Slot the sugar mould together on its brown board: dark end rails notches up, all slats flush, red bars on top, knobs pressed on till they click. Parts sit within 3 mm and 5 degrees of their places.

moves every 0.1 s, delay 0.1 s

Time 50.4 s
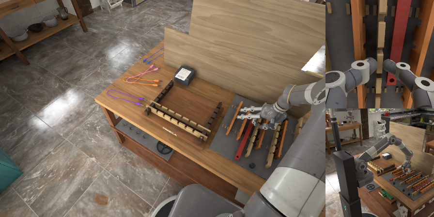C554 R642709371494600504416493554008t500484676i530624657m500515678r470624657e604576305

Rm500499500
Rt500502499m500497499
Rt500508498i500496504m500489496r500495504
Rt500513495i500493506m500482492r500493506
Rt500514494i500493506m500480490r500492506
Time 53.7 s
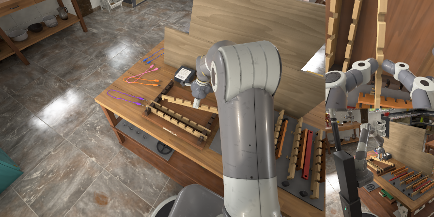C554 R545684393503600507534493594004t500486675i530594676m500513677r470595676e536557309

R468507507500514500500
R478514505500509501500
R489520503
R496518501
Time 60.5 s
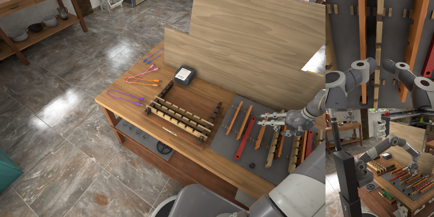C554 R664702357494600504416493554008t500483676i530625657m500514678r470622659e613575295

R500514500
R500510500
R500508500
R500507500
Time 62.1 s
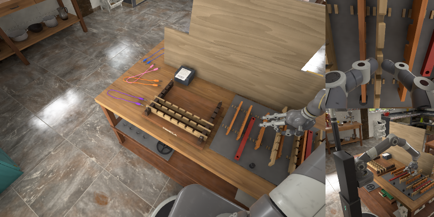C554 R663698357494600504416493554004t500485675i530608670m500513677r470607671e613574295

R478461509500507501500i500496502
R465475514499512501500i500501499
R457489517499516500500i500502499
R452497519500517500500i500498501
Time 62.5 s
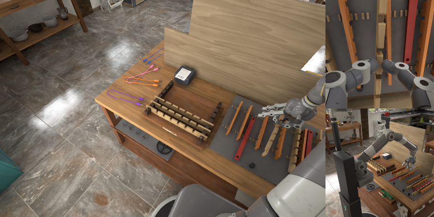C554 R654684361494600505423493563004t500485675i530604672m500513677r470603673e604563293

R450499520500518500500i500497502r500505497
R450499520500518500500i500499501
R449500520500517501500i500499500
R449500520500517501500i500501499e468493513
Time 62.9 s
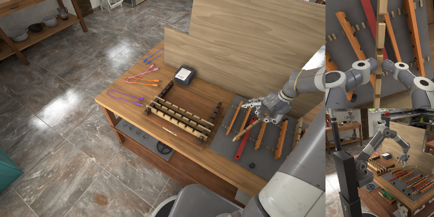C554 R630683370496600506445493583004t500485675i530605672m500513677r470607671e591557297

R450500520500518500500
R450499520500518500500i500498501
R449500519500518500500
R450500520500517500500
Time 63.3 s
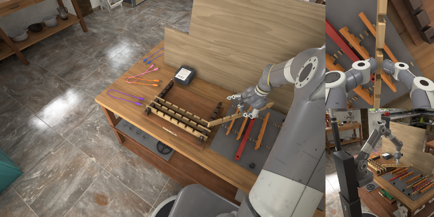C554 R607684379498600507470493595004t500485675i530603673m500513677r470608670e577555302

R449499520500517500500i500497501
R450499520500518500500
R449500520500518500500i500497501
R449500520500518500500i500496502
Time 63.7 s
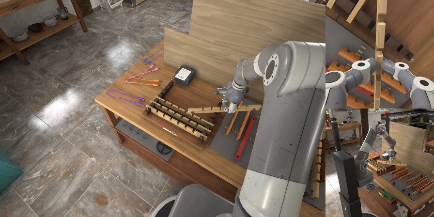C554 R585684388500600507497493600004t500485675i530600674m500513677r470608670e563555307

R449500520500517500500
R450499520501517500500i500496501
R450499520501518500500
R450500519500518501500
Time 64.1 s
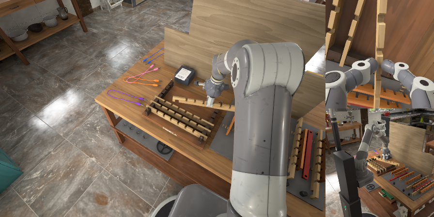C554 R562684396502600507524492597004t500485675i530595676m500513677r470608670e549557311

R451501520500517500500
R455503518501517500500
R461507515501515500500
R475514510500509500500
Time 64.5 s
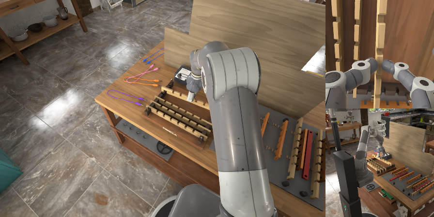C554 R544684403504600506546493588004t500485675i530594676m500513677r470608670e535564315

R487520505
R497518502
R500512500501500501500
R500505499
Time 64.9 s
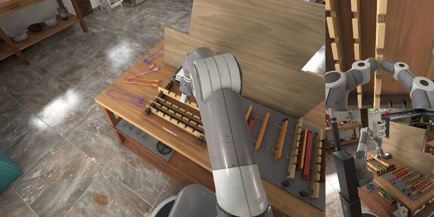C554 R536692406504600506553493584004t500485675i530594676m500513677r470608670e530570319

hold
R500500500
hold
hold
R499501500502500499500
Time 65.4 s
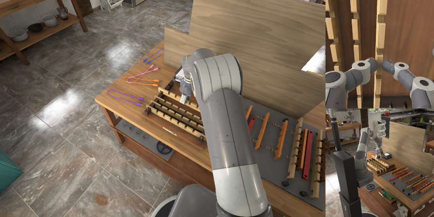C554 R536693406504600506554493584004t500485675i530594676m500513677r470608670e530570319

R499504499503500498500
R499508499502500498500
R499510500
R500511500
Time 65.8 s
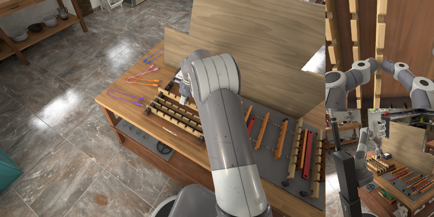C554 R536695406506599509553489584004t500485675i530594676m500513677r470608670e529570319

R501512500
R501512499
R500511500
R500510500
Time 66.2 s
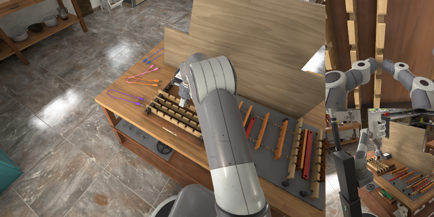C554 R536701406506599509553489584004t500485675i530594676m500513677r470608670e528573320

R500510500
hold
R500501499
hold
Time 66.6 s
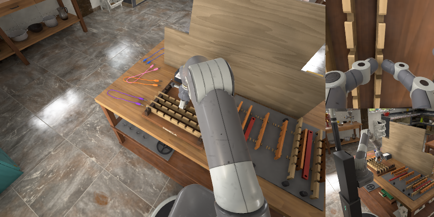C554 R536704406506599509553489584004t500485675i530594676m500513677r470608670e528575322

R500500500
Rt500510496m500485493
Rt500503499m500495498
R500499500t500499500m500501500
Rt500498500m500502500
R500497500t500497500m500503500
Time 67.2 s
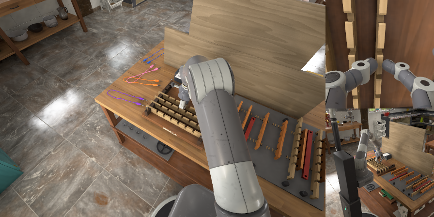C554 R536704406506599509553489584006t500484675i530594676m500514678r470608670e528575322

R500489500t500497500
R501480499t500499500i500530481m500500501r500517487
R507470496500499500500t500506498i500528483m500491497r500515488e501482488
R516464493500497500500t500502500i500524484m500498500r500514489
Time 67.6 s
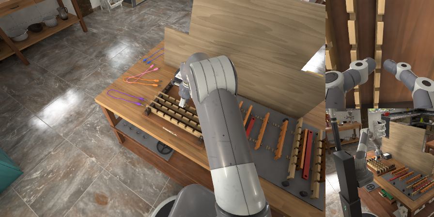C554 R536698406506599509553489584011t500482675i530609668m500516678r470615665e529573320

R531472487500491500500t500504499i500507495m500494498r500506495
R544486481499486500500t500498501i500504497m500503501r500505496
R551496479499484500500t500499501m500503501
R551499478499485500500
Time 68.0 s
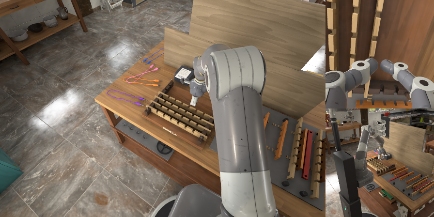C554 R551688400504599510539489591004t500484675i530625657m500512677r470624658e536562314

R550500478499485500500
R550500478499485500500r500502498
R551500478499485500500
R550500478499485500500
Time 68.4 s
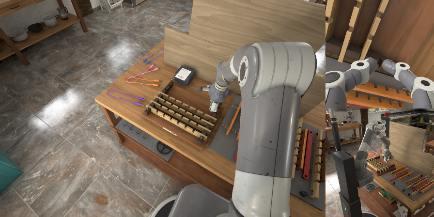C554 R571688392503599510519489597008t500483676i530625657m500514678r470623659e552556310

R550499478499485500500
R551500478499486500500r500503497
R551500478499486500500
R550500478500485500500
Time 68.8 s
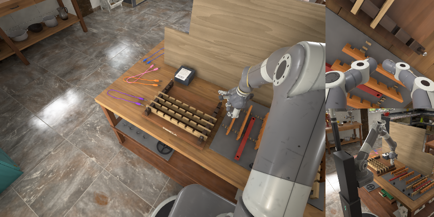C554 R593688382500600510497490599008t500483676i530625657m500514678r470623659e567554306

R550500478500485500500
R551500478499485499500
R550500479499485499500
R550500479500485500500e527506490
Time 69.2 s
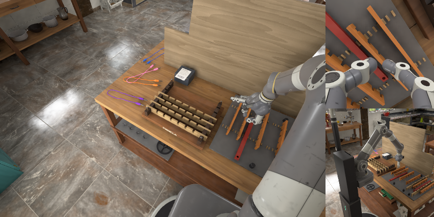C554 R615688372499600509473491596008t500483676i530625657m500514678r470622659e582555300

R550500478499485500500e528507490
R551500478499485500500e529509488
R550500478500486500500
R550500478500485500500
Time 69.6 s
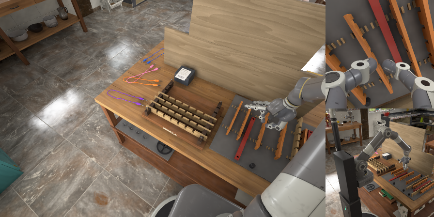C554 R640688362496600507449492586008t500483676i530625657m500514678r470622659e595558295

R550499478499485500500
R550500478499485500500
R550500479500485499500
R550501479500485499500
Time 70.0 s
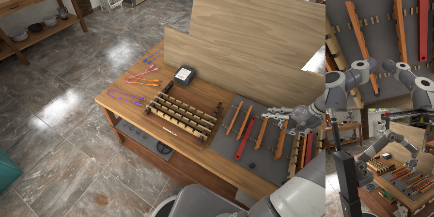C554 R660688353495600506433492574008t500483676i530625657m500515678r470622659e608564290

R548506480500485499500
R543513481499485500500
R530523487499491500500
R516529493500497499500
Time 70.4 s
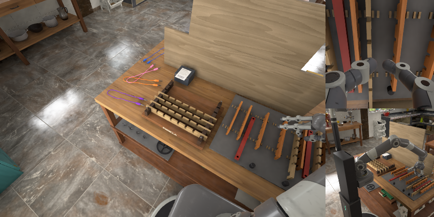C554 R681690345494600504417493556008t500483676i530625657m500515678r470622659e619574286

R506524498
R501513500
R500505500
hold
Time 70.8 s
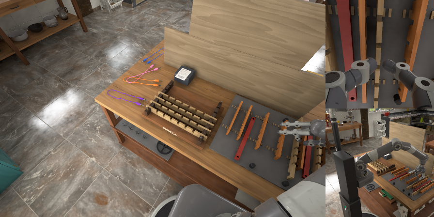C554 R686701343494600503416493554008t500483676i530625657m500515678r470622659e624581286

R499500500
hold
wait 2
R500508501
R500516501
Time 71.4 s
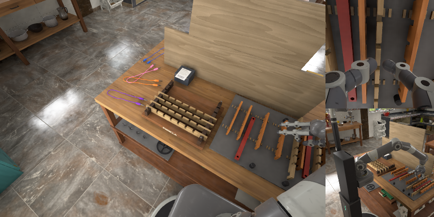C554 R686701343495600504416493554008t500483676i530625657m500515678r470622659e624581286

R500516500
R501510500
R500507500
R499508500
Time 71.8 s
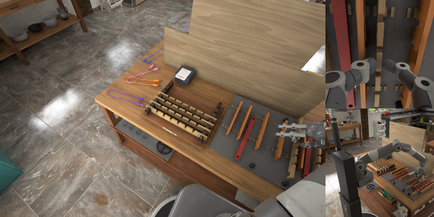C554 R686707343494600503416493554008t500483676i530625657m500515678r470622659e625585287

hold
hold
hold
Rt500505498i500499501m500493497r500501499
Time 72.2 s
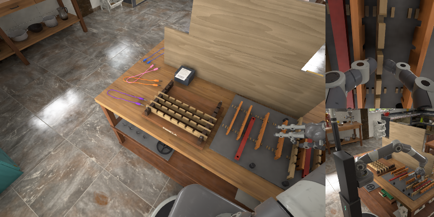C554 R686709343494600503416493554009t500483676i530625657m500515678r470622659e626586288

Rt500510496i500495504m500485494r500498502
Rt500514494i500491508m500479491r500494505
Rr500492507
R500495500t500513494i500492506r500491507
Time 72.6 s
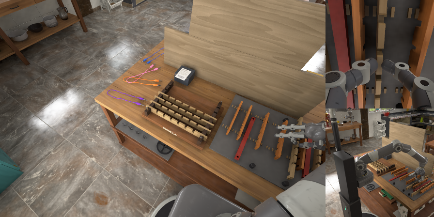C554 R686709343494600504416493554005t500485675i530620661m500513677r470620662e626586288

R500487500i500492506r500493505
R500474500i500492506r500495504
R499461500i500492505
R494454503500502500500i500496503r500498501
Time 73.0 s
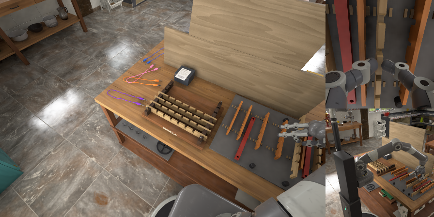C554 R685701343495600504416494554004t500485675i530610669m500513677r470610669e624582287

R484456508500504501500
R471467515500508501500i500498501
R460482521500513500500i500500499r500503498
R454493524500515500500
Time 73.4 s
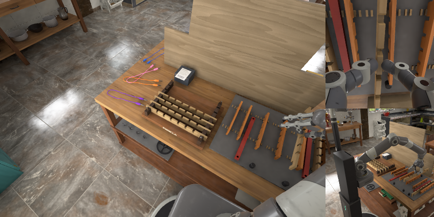C554 R676684348495600505422493562004t500485675i530604673m500513677r470603673e617570286

R452498525499515501500
R452500525499515501500
R452500525500515500500e471486516
R452499524500515500500
